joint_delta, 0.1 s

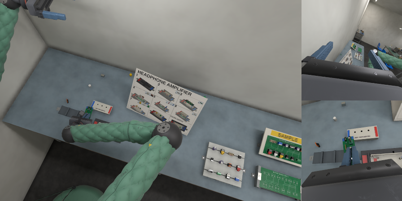R joints 82 27 -121 120 17 -78 -67, 666 -3 83, 71 5 -70, 8 -100 0, 5. L joints 62 20 -25 90 -79 65 -25, 894 25 661, 15 -99 -7, -98 -16 14, 110. Torso joints 796. Camera 374 -404 1230, 39 5 -92, 26 -96 5

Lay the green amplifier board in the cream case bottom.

R472489529493538382579495
